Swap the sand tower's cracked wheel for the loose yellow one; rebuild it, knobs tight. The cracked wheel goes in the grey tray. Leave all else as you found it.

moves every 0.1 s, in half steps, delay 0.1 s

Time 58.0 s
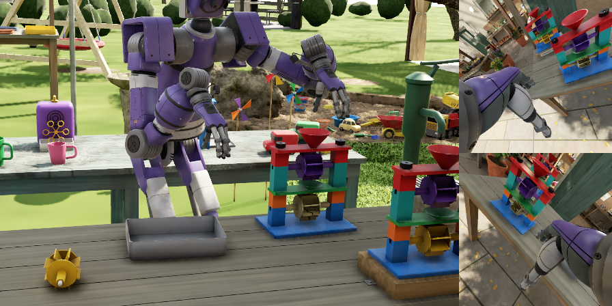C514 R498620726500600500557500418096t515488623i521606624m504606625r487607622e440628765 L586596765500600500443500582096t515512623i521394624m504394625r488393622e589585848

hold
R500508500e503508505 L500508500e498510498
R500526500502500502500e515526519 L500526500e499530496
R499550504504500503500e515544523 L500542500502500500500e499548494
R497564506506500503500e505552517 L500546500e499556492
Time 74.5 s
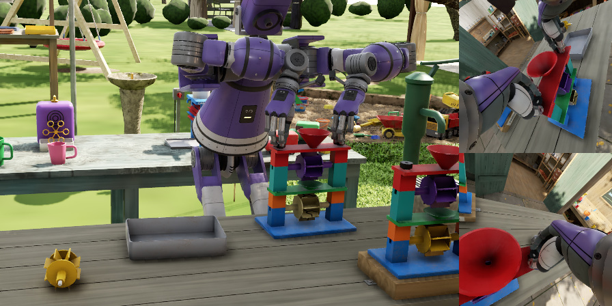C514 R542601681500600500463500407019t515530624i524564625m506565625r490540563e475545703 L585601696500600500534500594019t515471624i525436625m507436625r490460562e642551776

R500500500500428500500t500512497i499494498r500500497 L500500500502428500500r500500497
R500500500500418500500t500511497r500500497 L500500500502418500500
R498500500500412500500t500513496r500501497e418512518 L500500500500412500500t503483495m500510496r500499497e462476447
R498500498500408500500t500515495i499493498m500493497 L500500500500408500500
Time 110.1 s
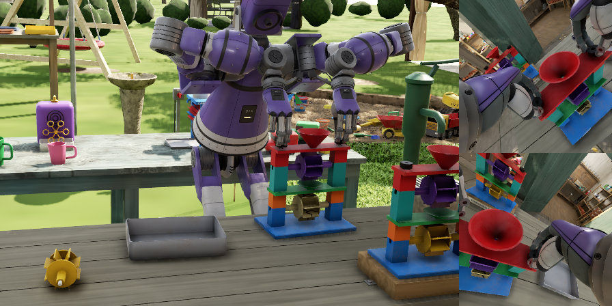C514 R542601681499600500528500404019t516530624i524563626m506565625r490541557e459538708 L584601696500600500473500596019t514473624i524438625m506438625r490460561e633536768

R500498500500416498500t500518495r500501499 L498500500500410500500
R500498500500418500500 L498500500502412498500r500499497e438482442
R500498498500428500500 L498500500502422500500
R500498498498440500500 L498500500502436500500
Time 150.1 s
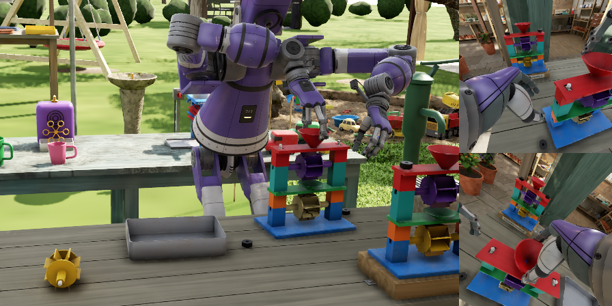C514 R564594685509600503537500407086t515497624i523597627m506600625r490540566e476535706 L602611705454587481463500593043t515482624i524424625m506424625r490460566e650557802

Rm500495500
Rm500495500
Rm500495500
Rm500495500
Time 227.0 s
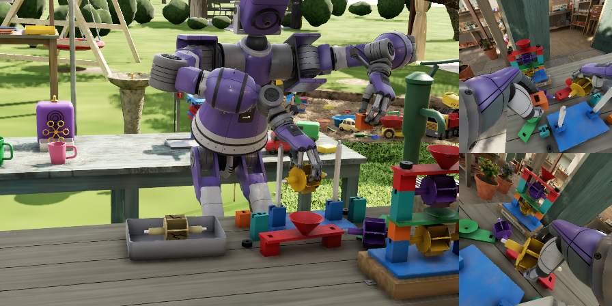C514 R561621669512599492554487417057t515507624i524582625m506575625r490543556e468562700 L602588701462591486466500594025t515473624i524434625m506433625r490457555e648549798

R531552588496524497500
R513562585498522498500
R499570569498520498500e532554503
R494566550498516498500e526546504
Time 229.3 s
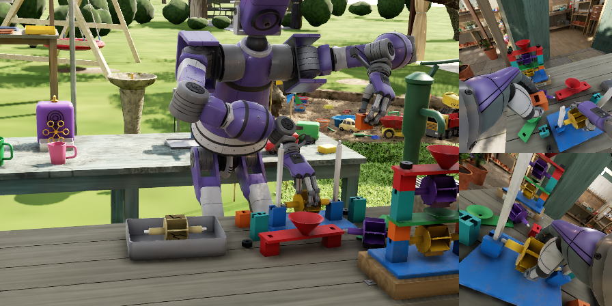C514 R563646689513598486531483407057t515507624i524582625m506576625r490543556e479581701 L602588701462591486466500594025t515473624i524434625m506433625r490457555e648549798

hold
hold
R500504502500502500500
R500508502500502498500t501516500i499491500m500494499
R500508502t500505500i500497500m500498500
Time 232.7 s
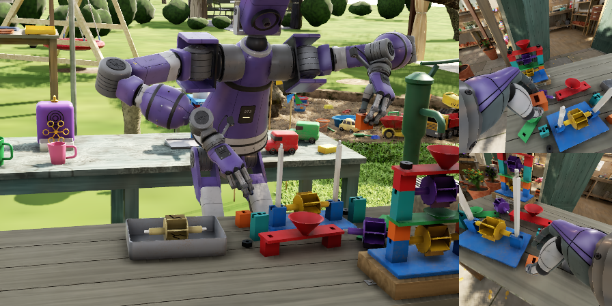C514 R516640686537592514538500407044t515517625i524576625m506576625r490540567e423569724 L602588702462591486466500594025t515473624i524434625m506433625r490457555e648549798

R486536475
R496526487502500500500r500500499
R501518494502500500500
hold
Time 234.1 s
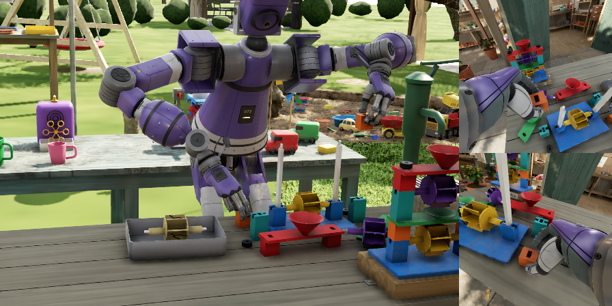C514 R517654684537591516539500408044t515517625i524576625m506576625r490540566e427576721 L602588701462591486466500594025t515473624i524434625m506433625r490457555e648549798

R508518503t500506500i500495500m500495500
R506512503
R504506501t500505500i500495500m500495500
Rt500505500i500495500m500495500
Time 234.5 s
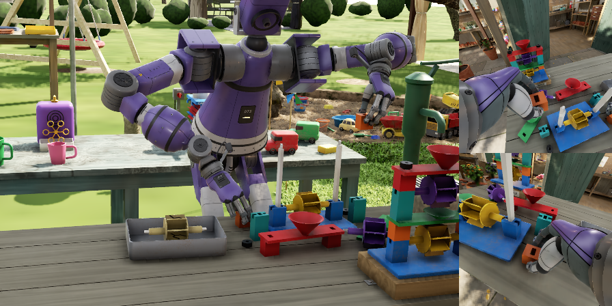C514 R519657685537591516539500408032t515523625i524571625m506571625r490540566e428578720 L602588701462591486466500594025t515473624i524434625m506433625r490457555e648549798

Rt500505500i500495500m500495500
R498500500t500505500i500495500m500495500
Rt500505499i500498500m500499500
Rt501514496i499495498m500496498r500500498
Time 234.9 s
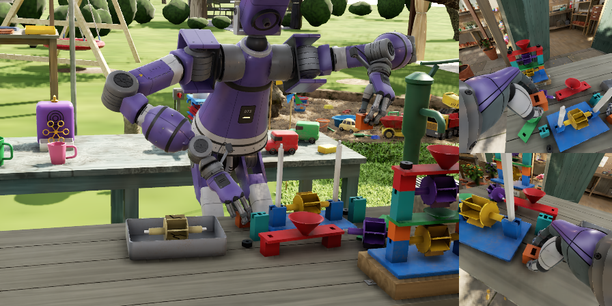C514 R519657684537591516539500408027t515525625i524567626m506567626r490540566e428578720 L602588702462591486466500594025t515473624i524434625m506433625r490457555e648549798

Rt501521493i498492497m500492496r500500497
Rt502522493i498490497m499490496r500500497
R500498500i499488497m499489496r500500497 L498500500
R500486500r500500497e498486498 L490498498t503480494
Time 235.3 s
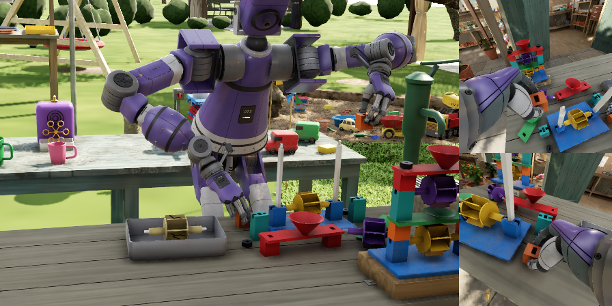C514 R519657684537591516539500408025t515528624i523568625m506567625r490540562e428578720 L602588701462591486466500594025t515473624i524434625m506433625r490457555e648549798

R500470500r500500497 L479498495
R502444500r500501497 L461502490
R502422500 L445510487500498500500
R504402499r500501498 L441516487500496502500
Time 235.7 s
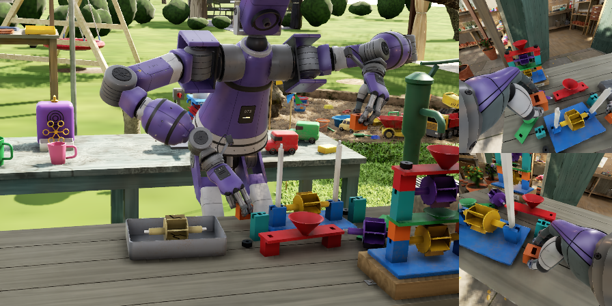C514 R519646684537591516539500408024t515528624i524567625m506567625r490541558e426572721 L595588700462591486465500594025t515473624i524434625m506433625r490457555e647547793

R506392499500502500500 L449520488
R508388499r500501498e489450508 L461522492498498502500
R510390500 L475520494
R510390498 L486518498
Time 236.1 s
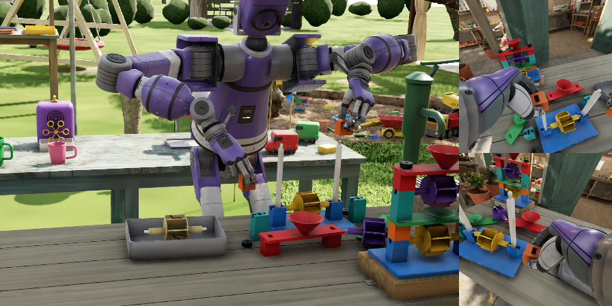C514 R520624684537591515538500407024t515528624i524567625m506567625r490542556e423562723 L587593698461591484463500593025t515473624i524434625m506433625r490457555e645547786

R514390498 L492512499e497496493
R523390497 L496508499
R531392495500502500500
R546406491e537454471
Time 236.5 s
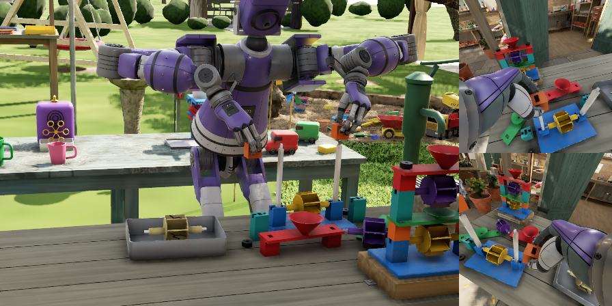C514 R525601684537592515537500407024t515528624i524567625m506567625r490542556e425555722 L585594697461591484463501593025t515473624i524434625m506433625r490457555e645547785

R558424491e546454465
R562454490e557466460
R560482489e557480462
R548508491e543494470
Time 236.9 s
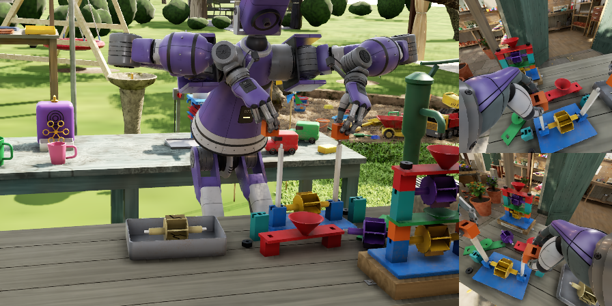C514 R537591682537592515537500407024t515528624i524567625m506567625r490542556e436547714 L586594697461591484463501593025t515473624i524434625m506433625r490457555e645547785

R533518493e529500480
R519520495
R508516499
R502508500
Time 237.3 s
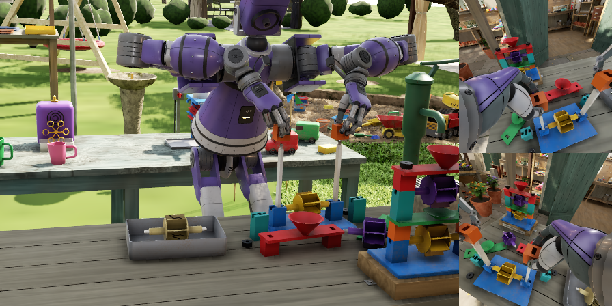C514 R542594681537592515537500407024t515528624i524567625m506567625r490542556e440548711 L585594697461591484463501593025t515473624i524434625m506433625r490457555e645547785

hold
hold
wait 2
R500502500500502498500 L500502500
R500506500 L502506500500500502500
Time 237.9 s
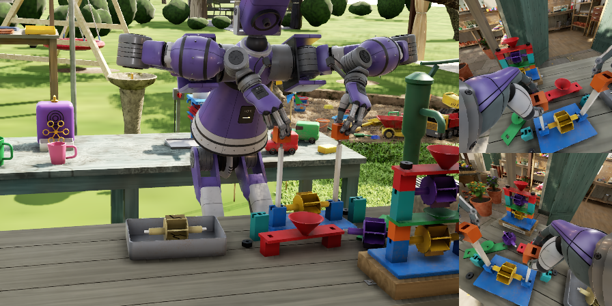C514 R542594681538591515536500407024t515528624i524567625m506567625r490542556e440548711 L586594697461591484463501593025t515473624i524434625m506433625r490457555e645547785

R500510500498502498500 L502510502
R500512502 L500512502
R500512502 L500512500
R500512500 L500512500
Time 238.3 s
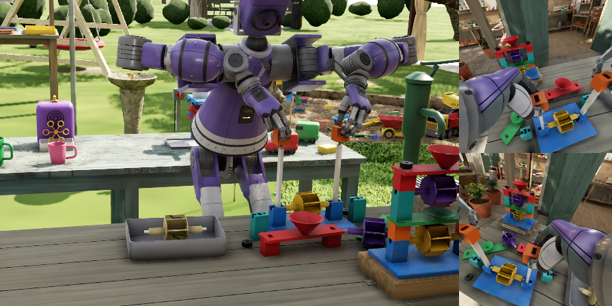C514 R542597681539591514536499407024t515528624i524567625m506567625r490542556e439550711 L586597698460590484464500593025t515473624i524434625m506433625r490457555e645548786

R500512498 L500510500
R500512500 L500510500
R500512500 L500510500
R498512500 L500512500
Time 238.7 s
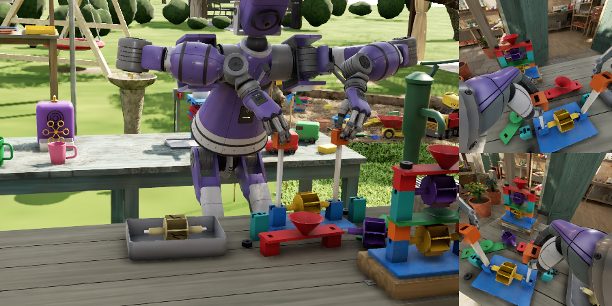C514 R542599681539591514535499406024t515528624i524567625m506567625r490542556e440551711 L586599697460590484463500593025t515473624i524434625m506433625r490457555e645549786

R500512500 L500512500
R500512500 L500512500
R500508500 L500508500
R500504500
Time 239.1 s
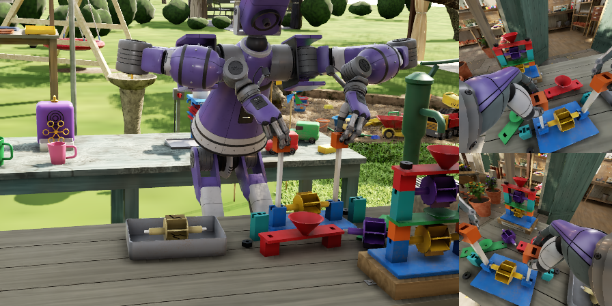C514 R542602681539591514535499407024t515528624i524567625m506567625r490542556e440552711 L586601697460590484463500593025t515473624i524434625m506433625r490457555e645551785

hold
hold
R500512500 L500514500
R500528500 L500528500
R500544500 L500544500
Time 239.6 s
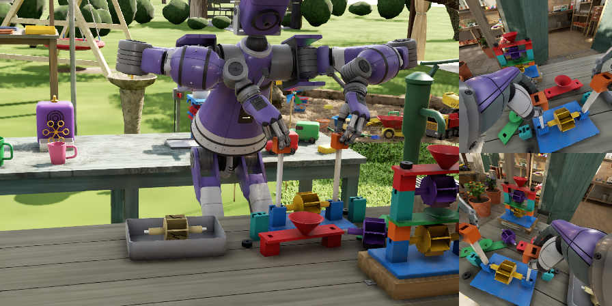C514 R542603681539591514535499407024t515528624i524567625m506567625r490542556e440553710 L586603697461590484463500593025t515473624i524434625m506433625r490457555e646552785

R500554500e505520495 L500554500e501518492
R500560500e507522495 L500560500
R500560500e505524495 L500560500
R500558500 L500560500
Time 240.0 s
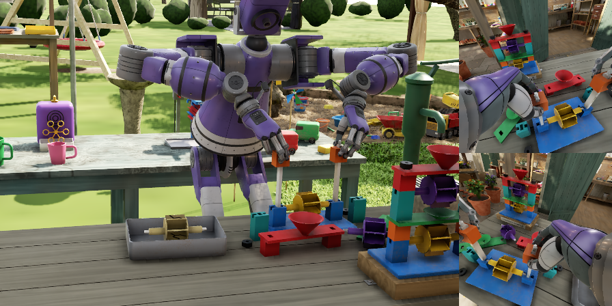C514 R542614681539591514536499407024t515528624i524567625m506567625r490542556e441558709 L586614697460590484463500593025t515473624i524434625m506433625r490457555e645556783

R498560502500502500500 L500560502500500498500
R500556500 L500554500
R500560500 L500560500
R500558500 L500560500e496528489
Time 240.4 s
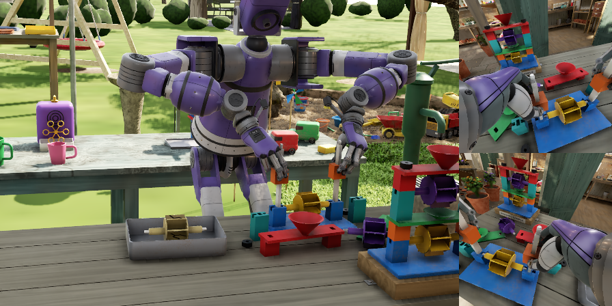C514 R542627681539591514535499406024t515528624i524567625m506567625r490542556e442565709 L586626698461591484464501593025t515473624i524434625m506433625r490457555e645563781

R500556500 L500556500e496522489
R500550500 L500548500e495524491
R500538500 L500538500
R500526500498500500500 L500528500
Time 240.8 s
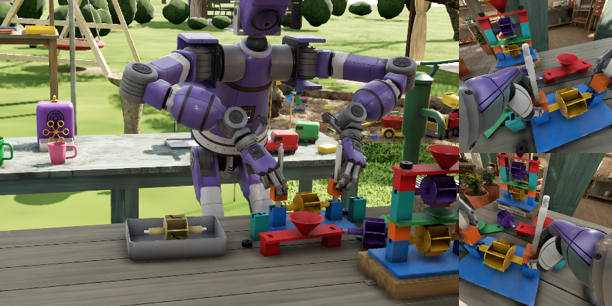C514 R542637681539591513535499406024t515528624i524567625m506567625r490542556e443571708 L586637697461591484464501593025t515473624i524434625m506433625r490457555e644568779

R500518500t501515496i498491498m500492497r500501500 L500518500t501485496i499508498m500506498
Rt500505499i499497499m500497499 L500506500500502500500t500495499i500503499m500502499
Rt500499500i500501500m500501500r500499500 L500502500t500501500i500499500m500499500
Rt500499500r500499500 Lt500501500i500499500m500499500
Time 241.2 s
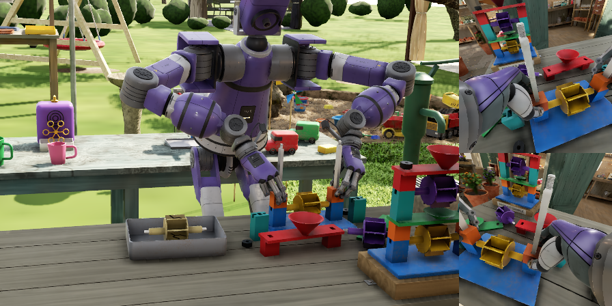C514 R542641681539591513535498406026t515526624i523568625m506568625r490543556e444573708 L586640697461591485464501593026t515474624i524433625m506433625r490457555e644569779

Rt500499500i501502500m500502500 Lt500501500i500498500m500498500
Rt500498500i500502500m500502500 Lt500502500i500498500m500498500
Rt500494500i500506500m500506500r500500502 Lt500506500i500494500m500495500r500501502
Rt500492500i500507500m500507500r500499505 Lt500507500i500493500m500494500r500501505
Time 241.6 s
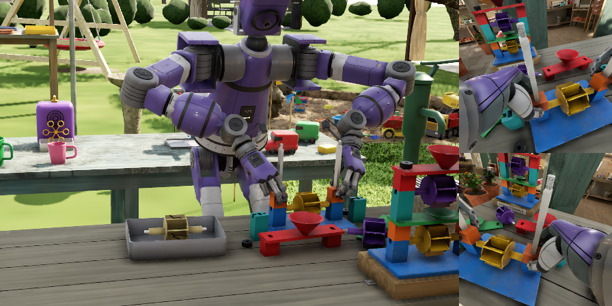C514 R542641681539591513535498406033t515523625i524571625m506571625r490542556e444573708 L586640697461591485464501593033t515477624i524429625m506429625r490457556e644570779

Rt500494500i500505500m500505500r500498506 Lm500495500r500502508
Rr500499506 Lr500502506
R498498500r500500505 L500498500r500501505
R494490499r500500503 L506486503r500500503
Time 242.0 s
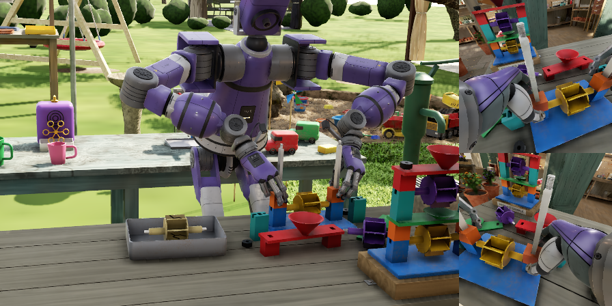C514 R542640681539591513535498406044t515517625i524576625m506576625r490540564e443573708 L586640697461591485464501593043t515483624i524424625m506424625r490460564e644570779

R488476496r500500502e487478504 L511472506t500502500i500498500m501497500
R483460493e485466506 L517458507t500508500i500492500m501492500
R477450490 L523452506500504498500t500513500i500487500m500487500
R467462477502498498500 L535458499499514494500t500516500i500484500m500484500
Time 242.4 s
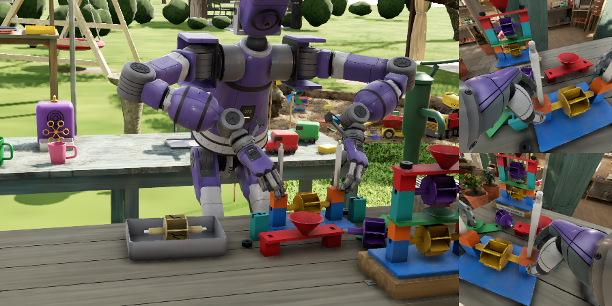C514 R538633679539591513535498406044t515517625i524576625m506576625r490540566e440567710 L589633699461591485465501594058t515490624i524416625m506416625r490460566e646565783

R461480462505498497500 L544468491500526490500t500514500i500487500m500486500
R457498449505496493500 L558478481500532486500
R456508443506496489500 L569486472500536484500
R457516441505496491500 L570504468500538484500e494480485
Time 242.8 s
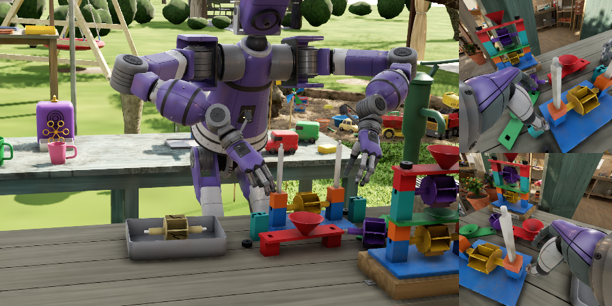C514 R530632670543589517537500407044t515517625i524576625m506576625r490540566e435564713 L600628696467594492486503599085t515504624i524403625m506403625r490460566e646557786

R460518443503498494500 L562518465498538486500e494510477
R469516453e509486493 L554534466498538486500e492530472
R479514466500500498500 L547544469499538484500
R489510478 L539550472499538484500
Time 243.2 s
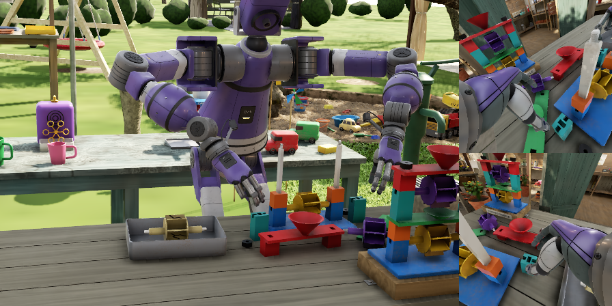C514 R524634660546587519538500408044t515517625i524576625m506576625r490540566e436561712 L612633689476597499512504599086t515504624i524403625m506403625r490460566e645561780

R492514489 L534560475500538484500
L525558480500534486500
L517556484498530488500
R500502500 L509544491498524490500
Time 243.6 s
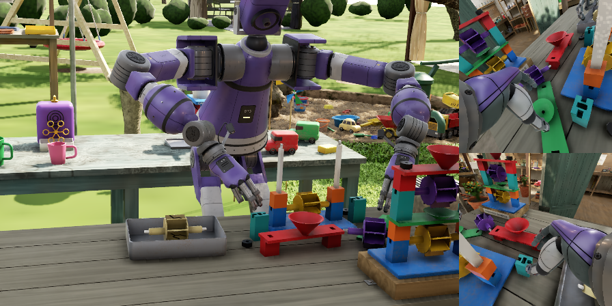C514 R523636659546587519538500407044t515517625i524576625m506576625r490540566e437562712 L618645685486599504536501593086t515504624i524403625m506403625r490460566e641571773

L503530496499516492500
R500500500 L500516500499510496500
L500510500498506498500
hold
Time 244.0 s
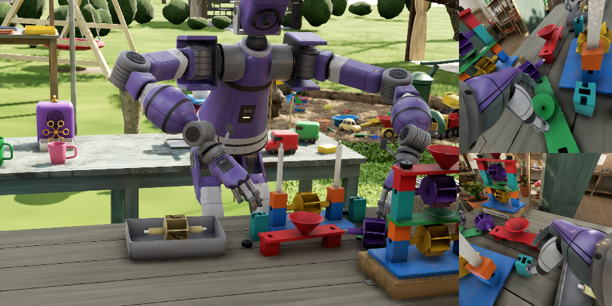C514 R523636659546587519538500407044t515517625i524576625m506576625r490540566e437562712 L619650684490599504544501590086t515504624i524403625m506403625r490460566e640575771

L500502500
hold
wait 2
L500510500500502500500
L498522500500504500500
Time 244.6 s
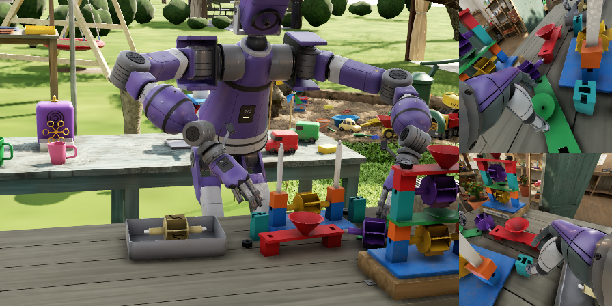C514 R523636659546587519538500407044t515517625i524576625m506576625r490540566e437562712 L619651684490599504545501589086t515504624i524403625m506403625r490460566e639575771

L498530500502504500500
L498528500t500497500i500503500m500503500
L498522502t500495500i500505500m500505500
L498514502m500505500e499500496
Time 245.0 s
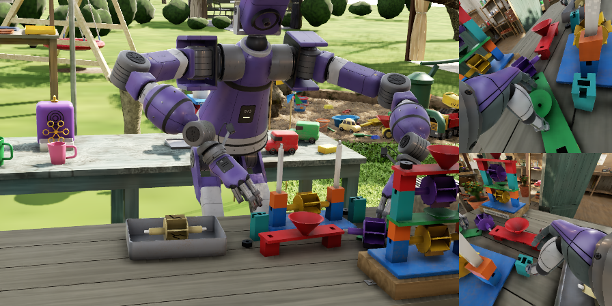C514 R523636659546587519538500407044t515517625i524576625m506576625r490540566e437562712 L619656685490599505547500588080t515501624i524406625m506405625r490460566e638579769

Lt500496500i500505500m500505500
L500502500t500495500i500505500m500505500
Li500505500m500505500
Lt500496500i500505500m500505500
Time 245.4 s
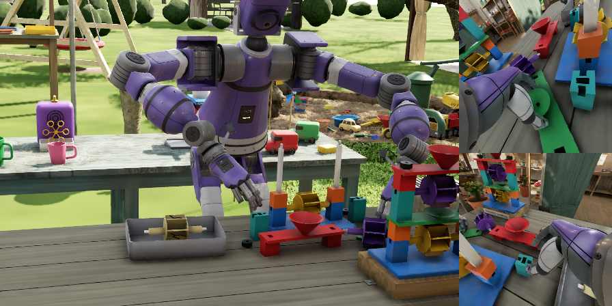C514 R523636659546587519538500407044t515517625i524576625m506576625r490540566e437562712 L618657685490599505547500588068t515495624i524412625m506411625r490460566e638579769

Lt500496500i500505500m500505500
Lt500496500i500505500m500505500
Lt500499500i499500500m500501500
Lt500491500i499503500m500503500r500500499
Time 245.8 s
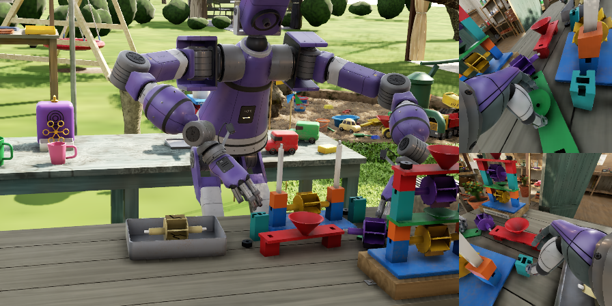C514 R523636659546587519538500407044t515517625i524576625m506576625r490540566e437562712 L618657685490599505547500588063t515494624i524416625m506415625r490460566e638579769

Lt501482499i499507500m500507499r500500497
Lt501477498i499511499m500510498
L500498500t501480498r500500497
L500486500500502500500t501479497i499515498m500512498r500500497
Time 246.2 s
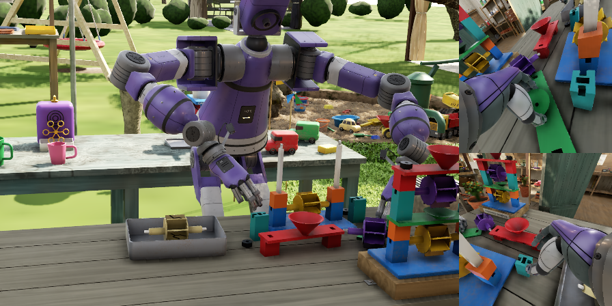C514 R523636659546587519538500407044t515517625i524576625m506576625r490540566e437562712 L618657685490599505547500588057t515490624i524417625m506418625r490460562e638579769

L498470500500504498500i499514499
L490442500498512500500t501478497m500510499r500500497
L479420505500522500500
L469402505500526500500t502477497r500499497
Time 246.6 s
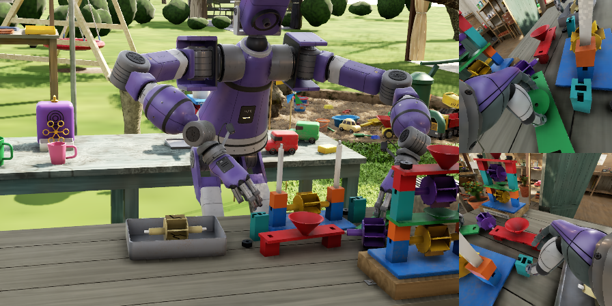C514 R523636659546587519538500407044t515517625i524576625m506576625r490540566e437562712 L616647685491599505554500584056t514490624i524418625m506419625r490460559e639574770

L459394502500524500500e505448497
L454392495500522500500e498446488
L451394488502522500500r500499499e489452478
L448394484502522500500e483458469
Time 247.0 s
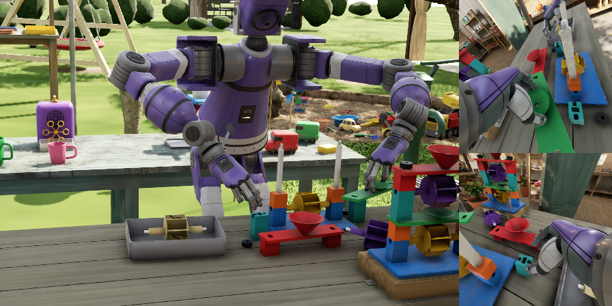C514 R523636659546587519538500407044t515517625i524576625m506576625r490540566e437562712 L608625684493599507567500574056t515490624i524418625m506419625r490458557e639564768

L446398483502522500500e479460468
L444398485500522502500e477458468
L439398488500522502500e473458465
L430402495500522500500e472454469
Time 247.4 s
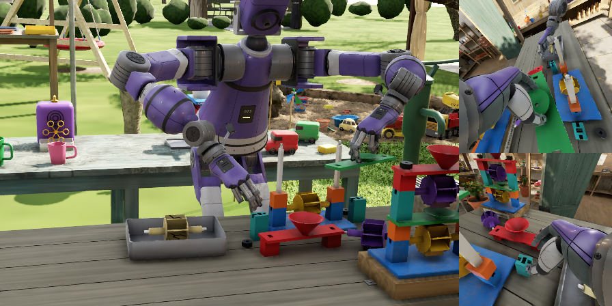C514 R523636659546587519538500407044t515517625i524576625m506576625r490540566e437562712 L596603681493599508578500562056t515490624i524418625m506419625r490458556e635555762

L425414502500520500500
L414426509500520500500
L406444516500520500500
L410476520500518500500e477480480
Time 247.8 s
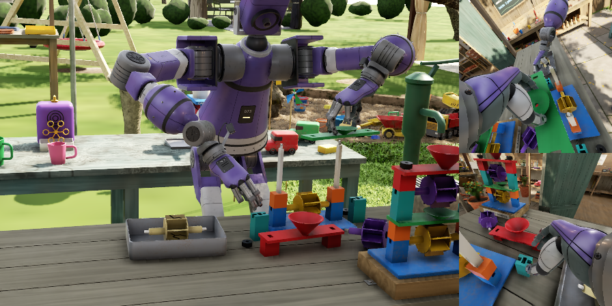C514 R523636659546587519538500407044t515517625i524576625m506576625r490540566e437562712 L579588683495599509586500550056t515490624i524418625m506419625r490458556e629548756

L420500520500514502500e481490481
L443520515502510502500
L466526509500508500500
L483526503500506500500
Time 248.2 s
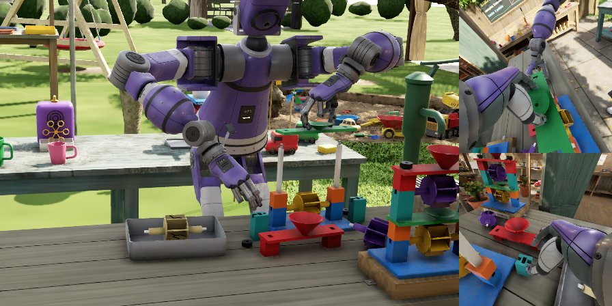C514 R523636659546587519538500407044t515517625i524576625m506576625r490540566e437562712 L566590686496599509590500543056t515490624i524418625m506419625r490458556e626547753

L494518501
L498510500
hold
hold
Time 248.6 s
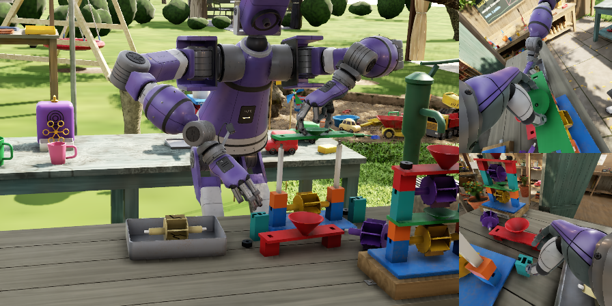C514 R523636659546587519538500407044t515517625i524576625m506576625r490540566e437562712 L565593686496599509591500542056t515490624i524418625m506419625r490458556e626549753

L500498500500502500500
hold
hold
L500500500
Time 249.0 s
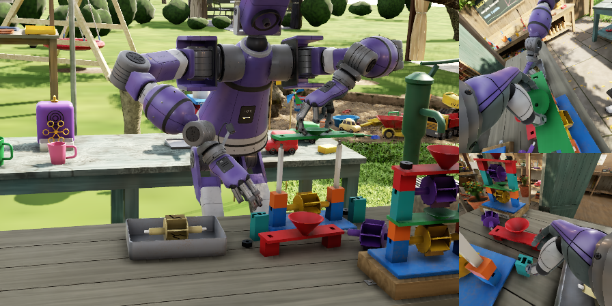C514 R523636659546587519538500407044t515517625i524576625m506576625r490540566e437562712 L565593686496599509591500541056t515490624i524418625m506419625r490458556e626549753

hold
hold
L500502500502498500500
L500504502
